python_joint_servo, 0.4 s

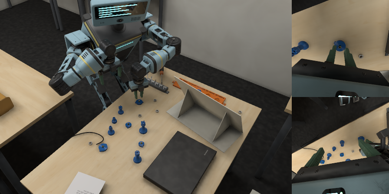R joints 123 49 -56 130 -69 115 -95, 372 -215 959, 0 0 -100, -2 100 0, 110. L joints 126 1 -94 91 -89 86 -104, 451 -75 794, 0 0 -100, 24 97 0, 26. Torso joints 284. Base. Camera 1389 -776 1898, -56 46 -69, 62 78 0
right.servo_j([2.138, 0.848, -0.978, 2.268, -1.206, 2.011, -1.666])
right.gripper.move(0.110)
left.servo_j([2.195, 0.025, -1.641, 1.586, -1.550, 1.502, -1.823])
left.gripper.move(0.026)
torso.move(0.284)
base.move(0.000, 0.000, 0.000)

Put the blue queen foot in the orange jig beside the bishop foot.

left.servo_j([2.155, 0.017, -1.673, 1.557, -1.589, 1.468, -1.840])
